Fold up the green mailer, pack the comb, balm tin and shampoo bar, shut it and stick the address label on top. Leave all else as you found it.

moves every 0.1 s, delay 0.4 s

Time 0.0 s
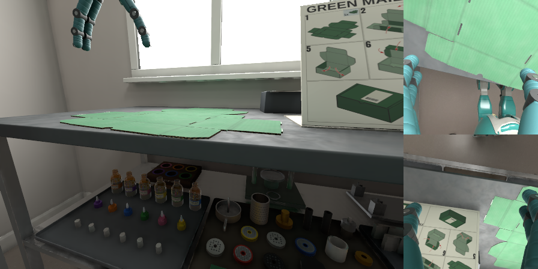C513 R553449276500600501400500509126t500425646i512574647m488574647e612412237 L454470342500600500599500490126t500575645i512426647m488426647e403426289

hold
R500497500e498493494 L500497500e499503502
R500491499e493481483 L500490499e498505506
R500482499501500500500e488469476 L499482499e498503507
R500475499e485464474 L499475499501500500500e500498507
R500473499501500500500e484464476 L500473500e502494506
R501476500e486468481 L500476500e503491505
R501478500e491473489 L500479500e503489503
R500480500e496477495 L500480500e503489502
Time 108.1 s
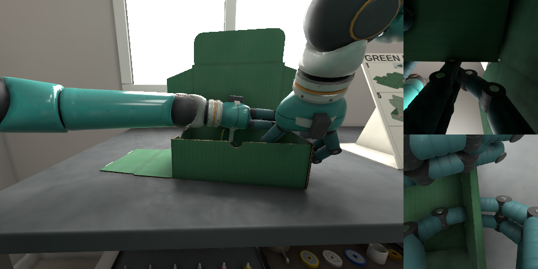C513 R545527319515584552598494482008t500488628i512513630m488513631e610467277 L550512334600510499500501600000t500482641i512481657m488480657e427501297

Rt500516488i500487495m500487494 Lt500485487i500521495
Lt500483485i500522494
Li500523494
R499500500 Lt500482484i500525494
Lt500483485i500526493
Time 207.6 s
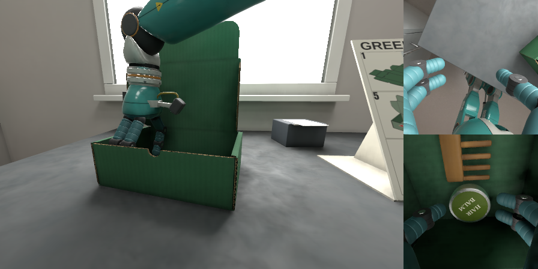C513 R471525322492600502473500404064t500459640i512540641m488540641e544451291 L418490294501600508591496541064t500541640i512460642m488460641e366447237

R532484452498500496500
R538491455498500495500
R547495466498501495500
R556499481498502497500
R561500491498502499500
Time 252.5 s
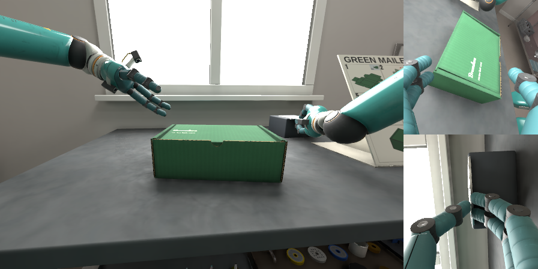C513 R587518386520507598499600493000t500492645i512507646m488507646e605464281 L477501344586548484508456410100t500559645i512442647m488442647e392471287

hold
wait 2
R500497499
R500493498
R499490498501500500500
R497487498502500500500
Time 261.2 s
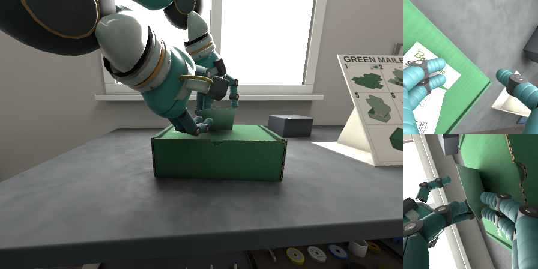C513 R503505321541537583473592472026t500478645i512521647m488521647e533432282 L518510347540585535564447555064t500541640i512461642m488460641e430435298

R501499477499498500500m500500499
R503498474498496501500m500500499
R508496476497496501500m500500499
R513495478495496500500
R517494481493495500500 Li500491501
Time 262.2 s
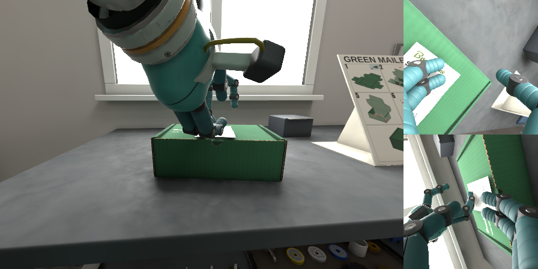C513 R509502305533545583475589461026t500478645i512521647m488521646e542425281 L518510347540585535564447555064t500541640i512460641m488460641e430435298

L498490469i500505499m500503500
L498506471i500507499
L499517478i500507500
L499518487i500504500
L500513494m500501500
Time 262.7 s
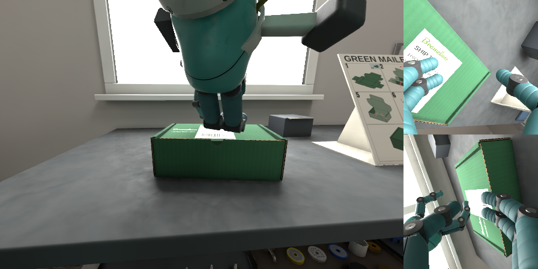C513 R513501301530549582477587457026t500478645i512521647m488521646e546423280 L517505339540585535564447556070t500541640i512452642m488457641e427428294

L500507497
L500503499
hold
hold
Li500497500
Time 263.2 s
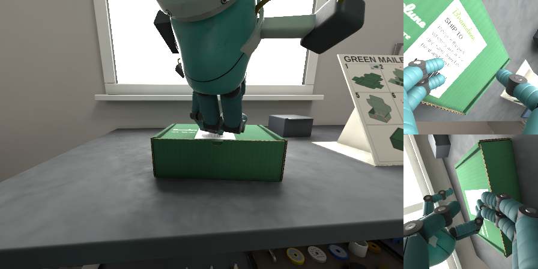C513 R513501301530549582477587457026t500478645i512521647m488521646e546423280 L516511330540585535564447556064t500541640i512461641m488460641e427429294

Lm500498500
Li500497501
Li500496501
Lm500497500
L501504500
L501506500i500496501m500497501
Li500495501
L500506501
Lm500496501
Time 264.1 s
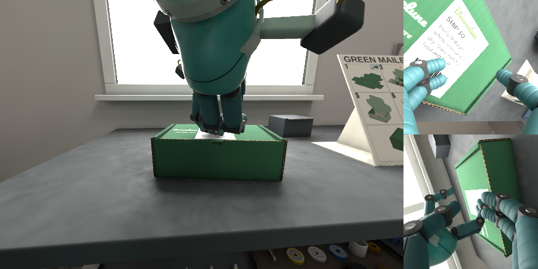C513 R513501301530549582477587457026t500478645i512521647m488521646e546423280 L516511330540585535564447556063t500541640i512462641m488461641e427429294

Li500493502m500495501
R500500501
Li500492502
R502498502499500500500t500495500i500505500m500504500 L499502501m500494502
R512488508495498501500t500488500i500512500m500512500 L493486500i500491502e491491493
R523478514492497502500 L484468499e479484485
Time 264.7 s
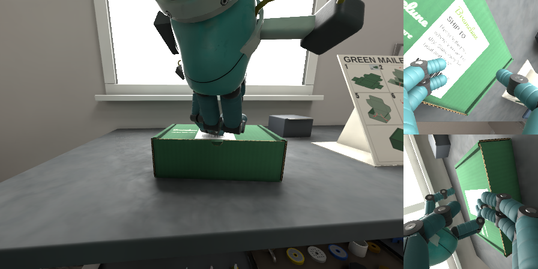C513 R513501301530549582477587457026t500478645i512521647m488521646e546423281 L516511330540585534564448556062t500541640i512462641m488462641e427429294

R530474515491497502500 L473462495i500499500m500500499e466484479
R532476514492497502500 L462470490i500504499m500503499e458490477
R533480514494497502500 L456476488i500505499e454495474
R535484514496498502500 L454480487i500504499e454500472
R538486513498498501500e557509481 L454483487e455505470
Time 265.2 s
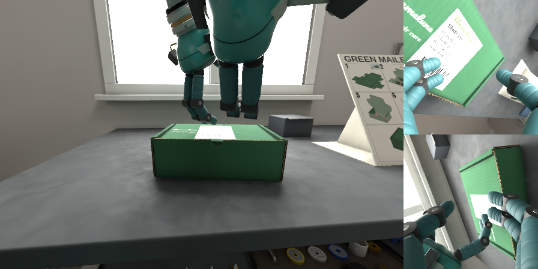C513 R522493306526557578477582447048t500467645i512532647m488532646e565416277 L509500329540585535564447556069t500541640i512454643m488456642e419424289

R539486512499498501500e557515479 L455482487m500501500e457508467
R539489512499498502500e553515474 L454483487
R535489511500498502500 L457483487e462518469
R522493506500499501500 L474489492e477515482
R507498502 L490497498
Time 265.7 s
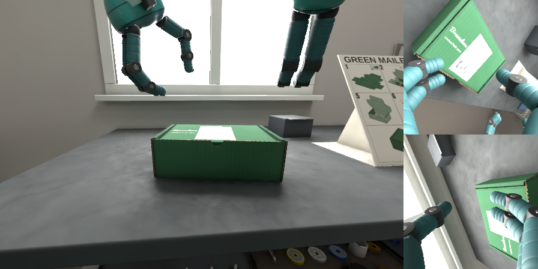C513 R541484314521564574477577440050t500466645i512533647m488533646e598418266 L484489322541584535564446555065t500541640i512459641m488459642e393425272

hold
hold
hold
hold
hold
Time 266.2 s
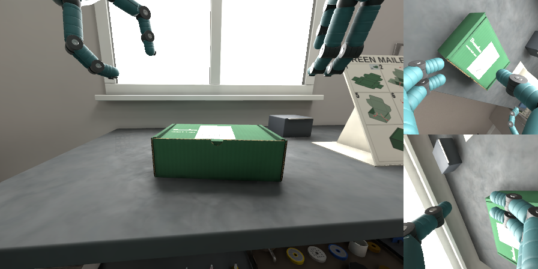C513 R550481317518564574477576440050t500466645i512533647m488533646e610421258 L473484319540585535564447555065t500541640i512459641m488460642e383430263

hold
R500500499
hold
hold
hold
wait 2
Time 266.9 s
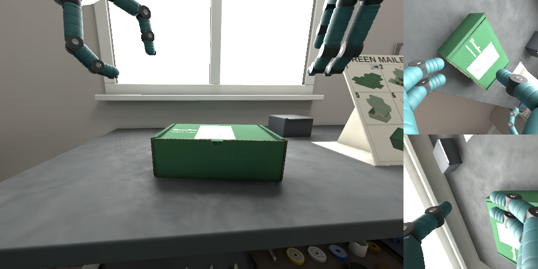C513 R550481316518564575477576440050t500466645i512533647m488533646e610421258 L473484319540585535564447556065t500541640i512459641m488460642e383430264

hold
hold
hold
hold
hold
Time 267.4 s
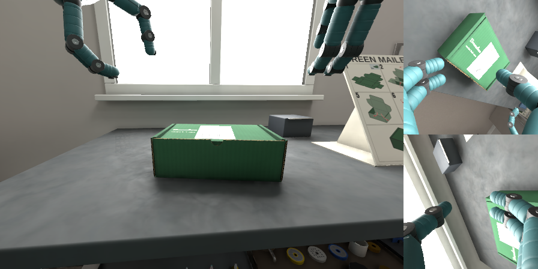C513 R550481316518564575477576440050t500466645i512533647m488533646e610421258 L473484319540585535564447556065t500541640i512459641m488460642e383430264

hold
hold
hold
hold
hold
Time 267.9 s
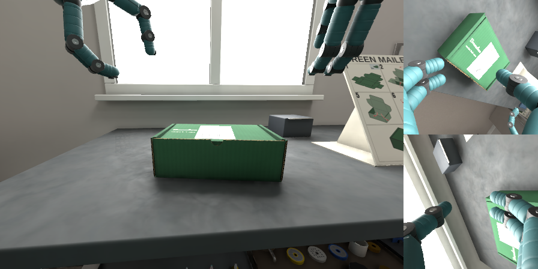C513 R550481316518564575477576440050t500466645i512533647m488533646e610421258 L473484319540585535564447556065t500541640i512459641m488460642e383430264

done
